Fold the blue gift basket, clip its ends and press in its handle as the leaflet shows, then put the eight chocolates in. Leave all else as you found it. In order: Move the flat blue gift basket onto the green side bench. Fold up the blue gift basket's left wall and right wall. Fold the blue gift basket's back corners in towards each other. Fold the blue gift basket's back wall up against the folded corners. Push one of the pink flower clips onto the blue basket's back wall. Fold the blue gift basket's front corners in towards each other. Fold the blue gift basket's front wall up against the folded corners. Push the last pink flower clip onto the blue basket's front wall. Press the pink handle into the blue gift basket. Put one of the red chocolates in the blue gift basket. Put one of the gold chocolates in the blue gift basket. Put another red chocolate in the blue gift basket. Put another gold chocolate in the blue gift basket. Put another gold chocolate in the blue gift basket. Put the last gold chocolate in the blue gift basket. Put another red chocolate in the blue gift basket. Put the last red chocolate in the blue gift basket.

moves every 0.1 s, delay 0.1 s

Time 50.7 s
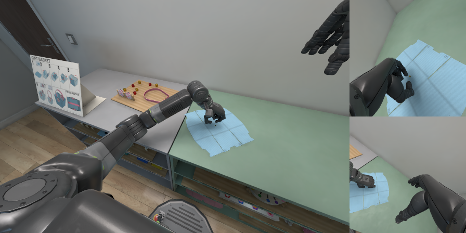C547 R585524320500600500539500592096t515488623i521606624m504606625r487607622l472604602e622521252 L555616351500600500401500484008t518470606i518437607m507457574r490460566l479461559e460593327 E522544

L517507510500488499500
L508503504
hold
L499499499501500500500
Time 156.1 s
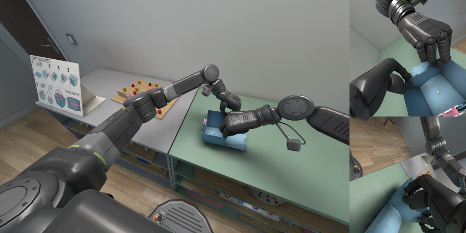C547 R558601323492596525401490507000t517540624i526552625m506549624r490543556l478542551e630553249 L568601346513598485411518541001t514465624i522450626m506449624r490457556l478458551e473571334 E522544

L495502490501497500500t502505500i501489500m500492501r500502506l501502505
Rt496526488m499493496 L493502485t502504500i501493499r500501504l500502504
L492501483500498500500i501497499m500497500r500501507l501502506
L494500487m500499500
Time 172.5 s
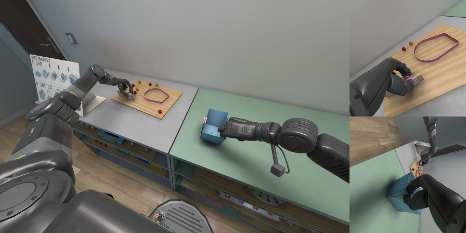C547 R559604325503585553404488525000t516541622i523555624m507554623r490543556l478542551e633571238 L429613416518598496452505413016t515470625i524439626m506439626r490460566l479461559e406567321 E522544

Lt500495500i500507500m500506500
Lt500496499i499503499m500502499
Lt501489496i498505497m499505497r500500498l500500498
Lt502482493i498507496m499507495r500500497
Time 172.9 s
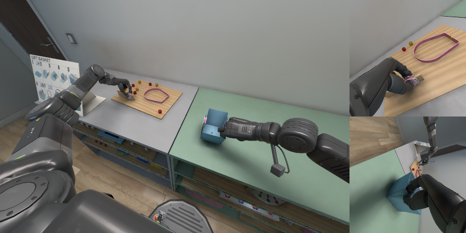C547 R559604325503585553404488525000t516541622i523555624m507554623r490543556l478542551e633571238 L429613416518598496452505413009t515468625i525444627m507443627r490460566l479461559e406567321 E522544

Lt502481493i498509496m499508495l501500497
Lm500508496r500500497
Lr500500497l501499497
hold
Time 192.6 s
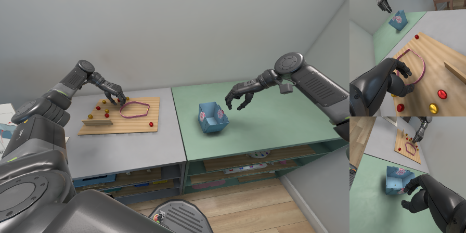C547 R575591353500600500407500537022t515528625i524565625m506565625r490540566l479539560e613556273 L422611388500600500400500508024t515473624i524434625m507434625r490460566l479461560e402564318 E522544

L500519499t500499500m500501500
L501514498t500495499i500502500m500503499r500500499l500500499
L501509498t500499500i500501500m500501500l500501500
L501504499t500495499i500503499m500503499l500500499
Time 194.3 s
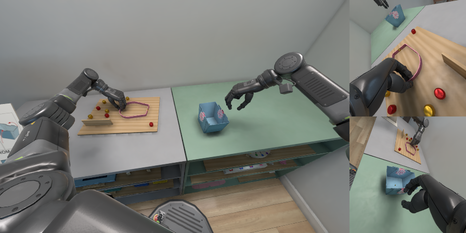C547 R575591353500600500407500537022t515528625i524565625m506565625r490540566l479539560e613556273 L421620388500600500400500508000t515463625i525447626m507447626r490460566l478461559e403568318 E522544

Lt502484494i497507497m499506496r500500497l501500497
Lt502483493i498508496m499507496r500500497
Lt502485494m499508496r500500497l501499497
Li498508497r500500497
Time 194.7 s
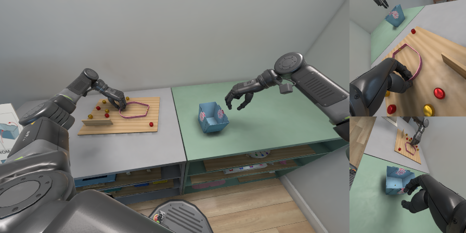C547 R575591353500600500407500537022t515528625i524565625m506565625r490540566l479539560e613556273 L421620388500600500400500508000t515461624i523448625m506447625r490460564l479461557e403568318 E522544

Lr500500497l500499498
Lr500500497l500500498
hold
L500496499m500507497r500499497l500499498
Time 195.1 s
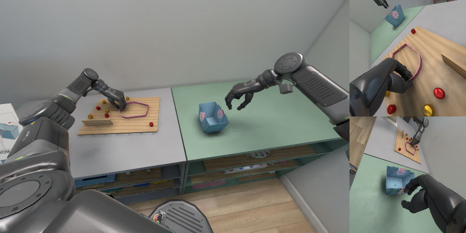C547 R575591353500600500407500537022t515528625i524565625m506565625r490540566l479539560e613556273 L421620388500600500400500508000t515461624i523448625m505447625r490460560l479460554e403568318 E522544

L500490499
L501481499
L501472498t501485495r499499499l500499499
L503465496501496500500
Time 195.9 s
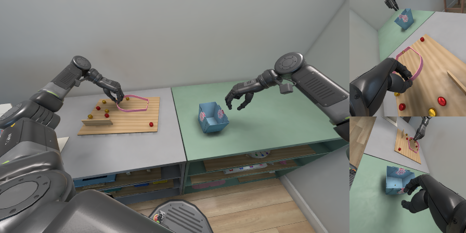C547 R575591353500600500407500537022t515528625i524565625m506565625r490540566l479539560e613556273 L423604386499600500400499498000t515461624i523448625m506447625r490458557l478458551e395562311 E522544

L529463481500467499500
L532465481500464499500
L535467481500463499500
L537469481500463499500
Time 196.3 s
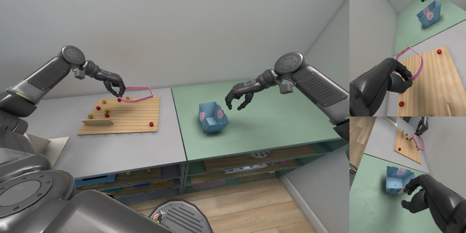C547 R575591353500600500407500537022t515528625i524565625m506565625r490540566l479539560e613556273 L435587379499600500412499452000t515460624i523448625m506447625r490458556l478458551e385555300 E522544

L539472481500464499500
L540474482497464501500e511500519
L542476483493463503500
L542477485489462504500
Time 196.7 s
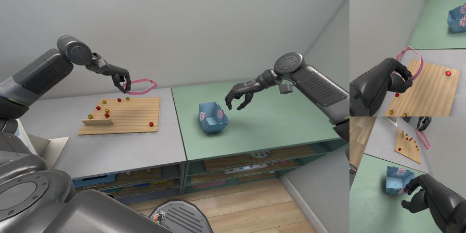C547 R575591353500600500407500537022t515528625i524565625m506565625r490540566l479539560e613556273 L449576371499600498446498416000t515460624i523448625m506447625r490458556l478458551e385554300 E522544

L543478485487462503500
L543479485485463501500e551487549
L543482485481463500500e549473540
L542483486478463498500e541462528
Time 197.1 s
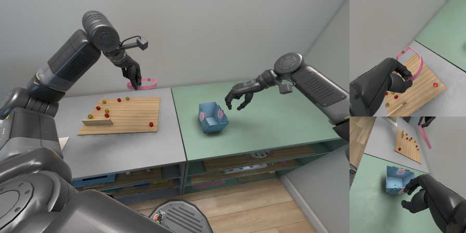C547 R575591353500600500407500537022t515528625i524565625m506565625r490540566l479539560e612556273 L466567364500598481495481402000t515460624i523448625m506447625r490458556l478458551e402553319 E522544

Re500501500 L542485487477463495500e537459519
L541485487478463491500e529462510
L541487488480464488500e521466504
L541489488482464485500e514471500
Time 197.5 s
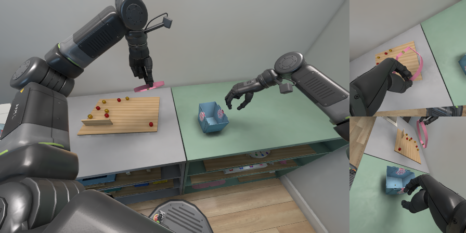C547 R574590353500600500407500537022t515528625i524565625m506565625r490540566l479539560e612556273 L483561358522588457540452422000t515460624i523448625m506447625r490458556l478458551e417537328 E522544

L542489488484463483500e508481499
L542492488485463481500e502496500
L544493488487463479500
L544495489490465478500
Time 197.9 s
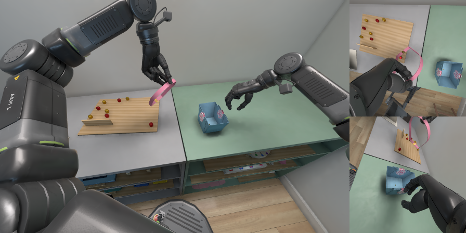C547 R574591353500600500407500537022t515528625i524565625m506565625r490540566l479539560e612556273 L502557354562568460556427462000t515460624i523448625m506447625r490458556l478458551e421530328 E522544

L545496490493467477500
L546497492496472476500
L547497495498479475500
L542499498499487478500e503511504
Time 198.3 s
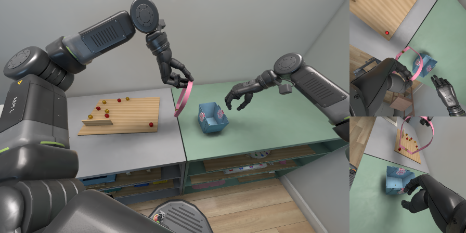C547 R574591353500600500407500537022t515528625i524565625m506565625r490540566l479539560e612556273 L519555351588544485544410493000t515460624i523448625m506447625r490458556l478458551e419534328 E522544

L534500500500492482500
L527500501501494486500e504501502
L525501500502494488500e505483498
L526501501502494489500e509459492
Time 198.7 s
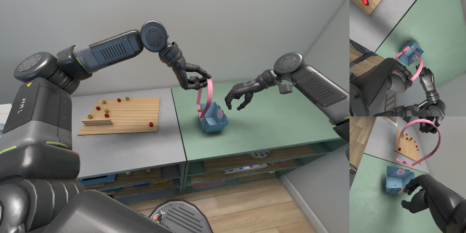C547 R574591353500600500407500537022t515528625i524565625m506565625r490540566l479539560e612556273 L535553351598518501518402501000t515460624i523448625m506447625r490458556l478458551e421536329 E522544

L528501504501493491500e520444489
L529502507501492492500e529443488
L523501507502493494500e528457490
L512501504e517478494
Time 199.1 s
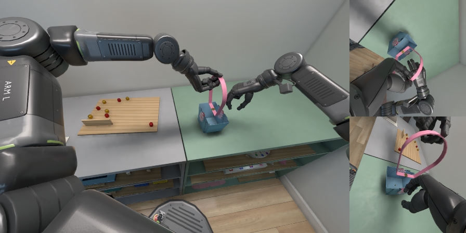C547 R574591353500600500407500537022t515528625i524565625m506565625r490540566l479539560e612556273 L548554354599503512503400501000t515460624i523448625m506447625r490458556l478458551e428517325 E522544

hold
hold
hold
L500498498500500500500
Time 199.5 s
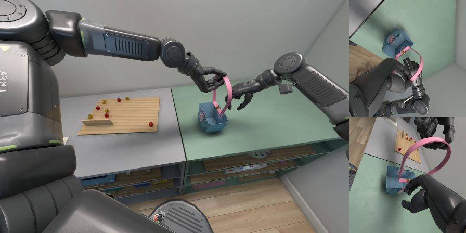C547 R574591353500600500407500537022t515528625i524565625m506565625r490540566l479539560e612556273 L550554355599500516500400500000t515460624i523448625m506447625r490458556l478458551e431511323 E522544

hold
L500502499499500501500t500488496i499506498m500507497r500499500
L499507500497500504500t500491496i499505498m500506497
L498512501496500506500t499492497
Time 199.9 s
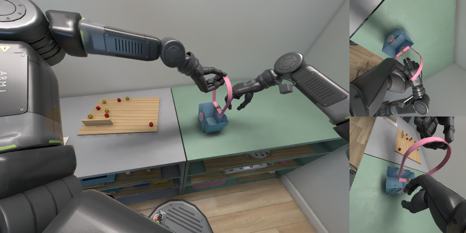C547 R574591353500600500407500537022t515528625i524565625m506565625r490540566l479539560e612556273 L551554355599501516500400500000t515461624i523448625m506447625r490458556l478458551e432511324 E522544

L498514501496500507500t499493497i499504498m499505497
L499518500496500506500i500503499
L500525500498500504500t500493498m499504498
L500532499i500502499
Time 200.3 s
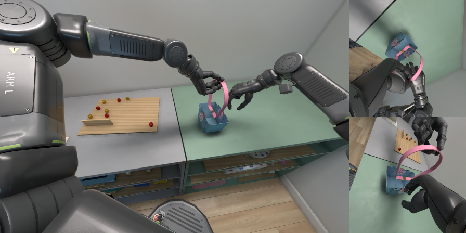C547 R574591353500600500407500537022t515528625i524565625m506565625r490540566l479539560e612556273 L550561356598510515509401506000t514462624i524448625m506447625r490457556l478458551e434513325 E522544

L500535498t500494498
L499534498
L499530499l501500501
L499521499m500503498
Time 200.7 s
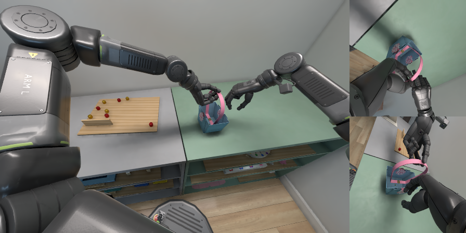C547 R574591353500600500407500537022t515528625i524565625m506565625r490540566l479539560e612556273 L550574356598511515511401506000t514462624i524448625m506447625r490457556l478458551e436517328 E522544

L500510498
L500502498
Lr500501500
hold
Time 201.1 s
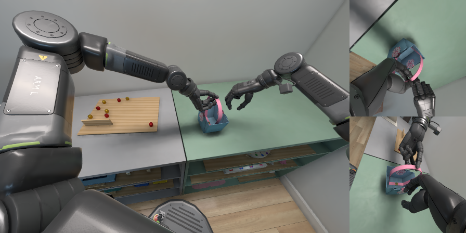C547 R574591353500600500407500537022t515528625i524565625m506565625r490540566l479539560e612556273 L550580356598511515510401506000t514461624i524448625m506447625r490457556l478458551e438518329 E522544

hold
hold
hold
L499499500
hold
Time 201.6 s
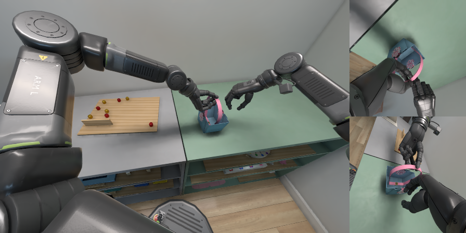C547 R574591353500600500407500537022t515528625i524565625m506565625r490540566l479539560e612556273 L550580356598511515511401506000t514461624i524448625m506447625r490458557l479458551e438518329 E522544

L499499499
hold
hold
L500500499499500498500
L500500499498500497500
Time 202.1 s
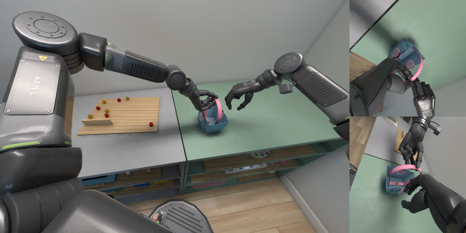C547 R574591353500600500407500537022t515528625i524565625m506565625r490540566l479539560e612556273 L550580356598511515511401506000t514461624i524448625m506447625r490458557l479458551e438518329 E522544

L500500499498500497500
hold
hold
hold
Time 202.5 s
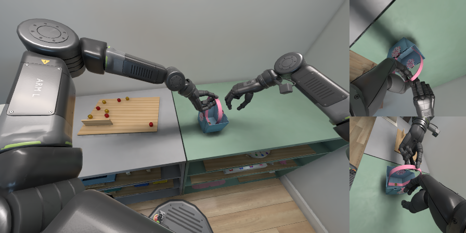C547 R574591353500600500407500537022t515528625i524565625m506565625r490540566l479539560e612556273 L550581356598509515507401509000t514461624i524448625m506447625r490458557l479458551e436521330 E522544

hold
hold
L500499498t501495499
hold
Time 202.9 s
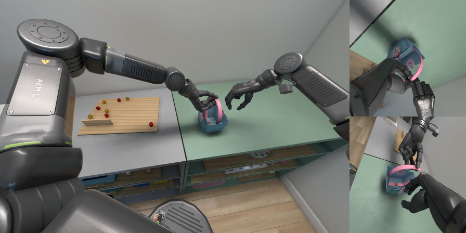C547 R574591353500600500407500537022t515528625i524565625m506565625r490540566l479539560e612556273 L550581356598508515507401509000t514461624i524448625m506447625r490458557l479458551e436521330 E522544

hold
hold
L501500499
L501501500
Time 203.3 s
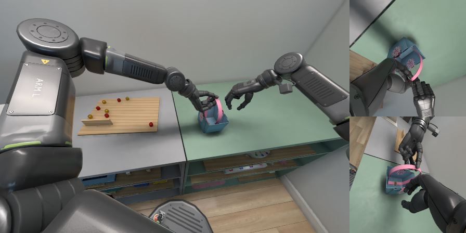C547 R574591353500600500407500537022t515528625i524565625m506565625r490540566l479539560e612556273 L550581356598509515507401509000t515462624i524448625m506447625r490458557l479458551e436521330 E522544

L501502500
L500503499
L500504499
L500505498
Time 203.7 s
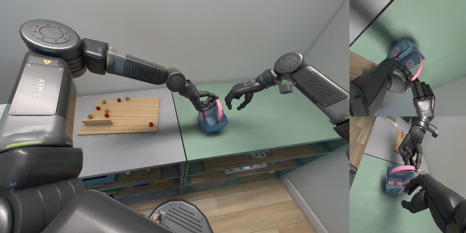C547 R574591353500600500407500537022t515528625i524565625m506565625r490540566l479539560e612556273 L550582356599508515507401508000t515462624i524448625m506447625r490458557l479458551e437522330 E522544

Lt501492498i499501500m500502500
L499503499i499502499m500501500
Lt501491497
hold
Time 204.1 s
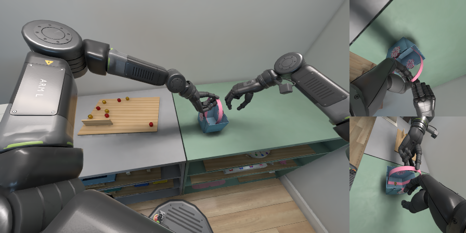C547 R574591353500600500407500537022t515528625i524565625m506565625r490540566l479539560e612556273 L551582356599508515507401508000t514465625i523450624m506449624r490458557l479458551e437522331 E522544

Li500501500
L499500498
L499496498
L499494498
Lm500502499
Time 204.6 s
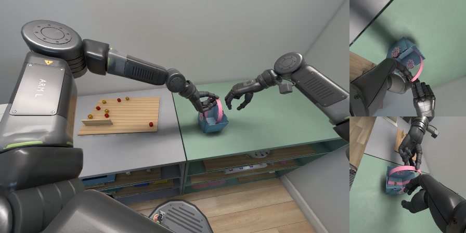C547 R574591353500600500407500537022t515528625i524565625m506565625r490540566l479539560e612556273 L550582356599508515507401508000t514464624i523450624m506449624r490458557l479458551e437522330 E522544

Lt501493498i499503499
hold
Lm500503498
hold
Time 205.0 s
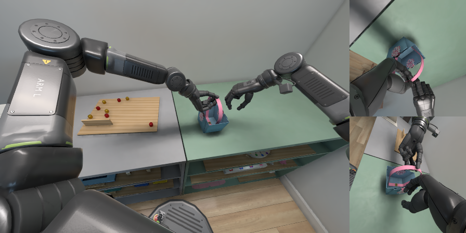C547 R574591353500600500407500537022t515528625i524565625m506565625r490540566l479539560e612556273 L550581356598509515507401509000t515463624i523449625m506448625r490458557l479458551e437521330 E522544

L500500499
L500501498
L500502498
L500503498
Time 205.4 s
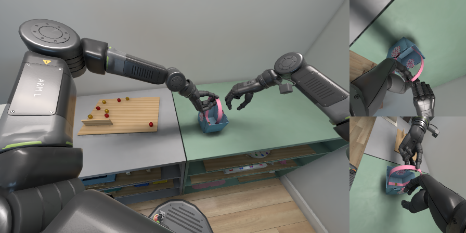C547 R574591353500600500407500537022t515528625i524565625m506565625r490540566l479539560e612556273 L550581356598508515507401509000t515463624i523449625m506448624r490458557l479458551e437521330 E522544

L500504499
L500505499
Lm500502500
hold
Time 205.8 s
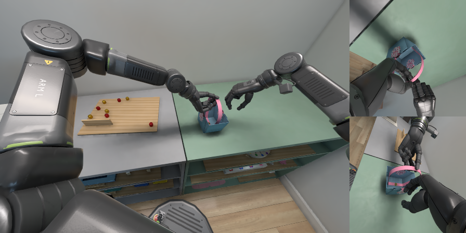C547 R574591353500600500407500537022t515528625i524565625m506565625r490540566l479539560e612556273 L551582356599508515507401508000t514465625i523451624m506449624r490458557l479458551e437522331 E522544

hold
L499498498
L499494498i500501500
hold
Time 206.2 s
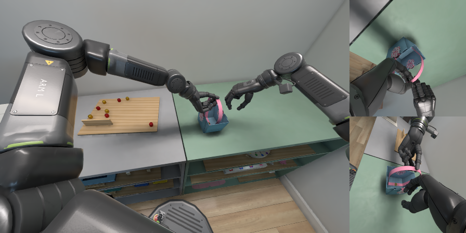C547 R574591353500600500407500537022t515528625i524565625m506565625r490540566l479539560e612556273 L551582356599508515507401508000t514465625i523451624m506450624r490458557l479458551e437522330 E522544

L500496499m499502499
hold
hold
hold
